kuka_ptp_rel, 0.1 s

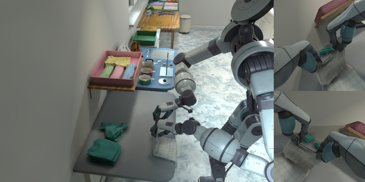R joints 63 28 -97 123 -17 -82 90, 507 119 876, 40 16 -90, 88 21 43, 0, tips 23 51 154, 31 65 156, 7 62 154. L joints -6 49 -13 132 5 -37 41, 501 239 874, 39 -15 -91, -89 20 -42, 0, tips 17 -53 151, 27 -68 155, 5 -67 153. Torso joints 537. Base. Camera 456 1285 1892, 13 -82 -56, -99 -15 -1

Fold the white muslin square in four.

R: PTP_REL {A1 -0.41, A2 -0.30, A3 -0.20, A4 -0.11, A5 -0.78, A6 -0.44, A7 0.19}
L: PTP_REL {A1 -0.77, A2 -0.15, A3 0.39, A4 -0.07, A5 -0.47, A6 0.79, A7 0.03}
